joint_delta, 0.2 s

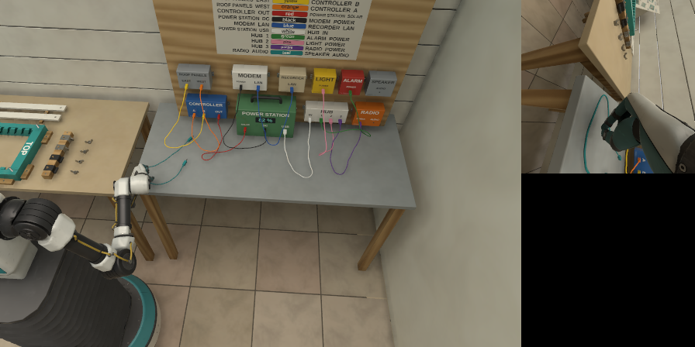R joints -5 25 115 34 -55 -64, 475 -308 855, 55 -32 -77, 51 86 0, 0, tips 13 38 123, 17 46 124, 6 45 63, -10 43 56, -22 41 51. Torso joints 373. Base. Camera -465 -836 2168, 60 2 -80, 4 -100 1

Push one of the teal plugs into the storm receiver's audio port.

R514530518514479528500t503509497i501491496m500501498r500501498l500501499 B500500500
